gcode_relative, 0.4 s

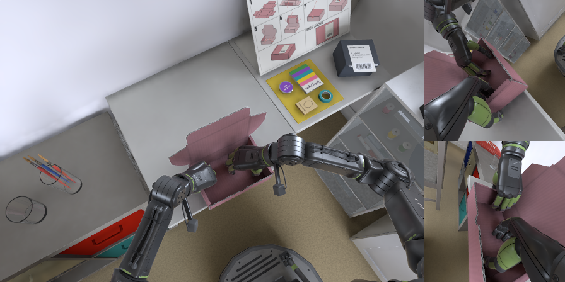R 470 -82 17, 0 0 -100, 61 79 0, 50, tips 15 15 125, 21 80 125, 4 79 125, -13 80 121, -27 82 109. L 506 56 24, 26 7 -96, 4 100 9, 25, tips 15 -24 125, 21 -64 125, 4 -64 125, -13 -62 121, -28 -65 109. Base. Camera 286 116 903, 34 -17 -92, -49 -87 -2

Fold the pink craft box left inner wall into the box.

T1 G91 G1 X0.0 Y0.0 Z0.0 A0.0 B0.0 C0.0 S47.6
T1 M100 (thumb) -0.6 0.5 -1.0
T1 M100 (middle) -0.8 1.1 -0.1
T2 G91 G1 X-0.2 Y2.9 Z0.4 A-1.7 B0.1 C0.0 S17.9
T2 M100 (index) 0.0 5.5 0.2
T2 M100 (middle) 0.0 6.1 0.2
T2 M100 (ring) 0.0 5.5 0.0
T2 M100 (little) 0.0 7.2 0.0
